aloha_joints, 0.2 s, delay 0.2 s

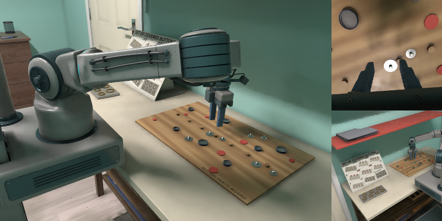R joints 62 76 79 108 -80 76 59, 541 -104 60, -1 0 -100, -28 -96 0, 44. Torso joints 511. Base. Camera -82 -683 484, 52 74 -43, 83 -56 2
[1.079, 1.334, 1.380, 1.878, -1.394, 1.328, 1.034, 0.40, 0.511, 0.000, 0.000, 0.000]

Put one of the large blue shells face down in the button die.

[0.870, 1.393, 1.351, 1.605, -1.404, 1.346, 0.904, 0.40, 0.511, 0.000, 0.000, 0.000]
